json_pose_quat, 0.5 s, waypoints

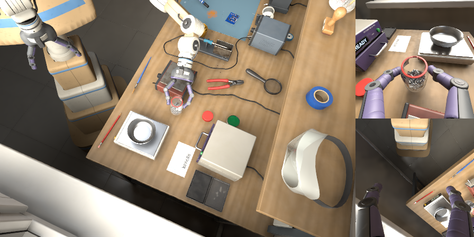R 283 34 256, 0 0 -100, 0 100 0, 126, tips 0 -74 146, 0 74 147. L 504 393 76, 71 -49 -50, -57 -82 0, 50, tips 0 33 146, 0 -33 146. Camera 875 208 890, -35 18 -92, 38 92 4
{"right": {"position": [0.283, 0.034, 0.256], "rotation": [0.001, 0.000, -1.000, 0.001], "gripper": 0.126, "thumb": [0.000, -0.074, 0.146], "index": [0.000, 0.074, 0.147]}, "left": {"position": [0.504, 0.393, 0.076], "rotation": [0.148, 0.826, -0.260, 0.479], "gripper": 0.050, "thumb": [0.000, 0.033, 0.146], "index": [0.000, -0.033, 0.146]}}

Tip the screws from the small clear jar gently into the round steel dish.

{"right": {"position": [0.282, 0.034, 0.256]}, "left": {"position": [0.533, 0.343, 0.141], "rotation": [0.048, 0.801, -0.291, 0.520], "gripper": 0.035, "thumb": [0.000, 0.021, 0.144], "index": [0.000, -0.014, 0.142]}}
